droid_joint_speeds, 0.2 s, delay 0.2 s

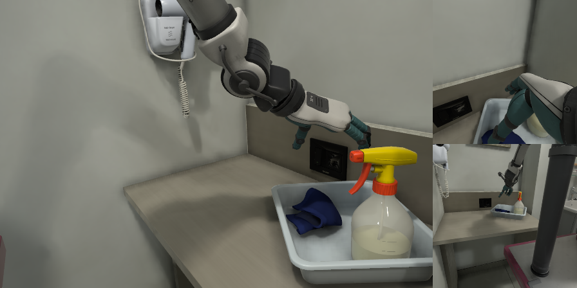R joints -35 34 -18 111 71 -20 5, 933 68 174, 45 31 -84, 66 -75 8, 96, tips 16 -12 123, 21 105 125, 4 106 126, -13 107 122. Camera 464 -328 362, 47 84 -29, 86 -51 -8

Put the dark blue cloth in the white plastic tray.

[-0.01, -0.01, -0.01, -0.01, 0.06, 0.01, -0.07, 0.00, 0.000, 0.000, 0.000, 0.000, 0.000, 0.000, 0.000, 0.000, 0.000, 0.000, 0.000, 0.000]
